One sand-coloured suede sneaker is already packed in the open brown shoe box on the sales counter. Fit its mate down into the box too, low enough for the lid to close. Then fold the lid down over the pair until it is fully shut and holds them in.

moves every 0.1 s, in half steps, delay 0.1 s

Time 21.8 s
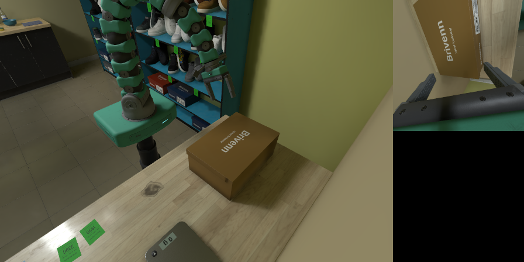C541 R526619441534587466438548562110e460523478

hold
hold
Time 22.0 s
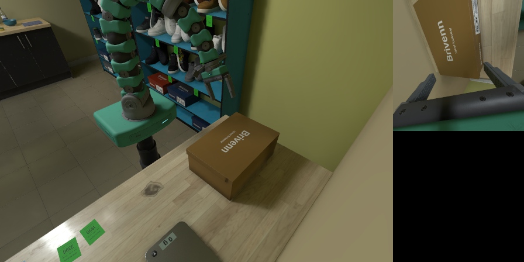C541 R526619441534587466438548562110e460523478

hold
hold
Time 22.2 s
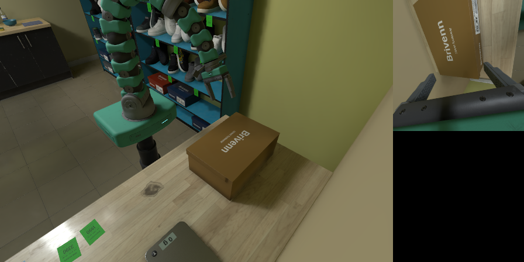C541 R526619441534587466438548562110e460523478

done
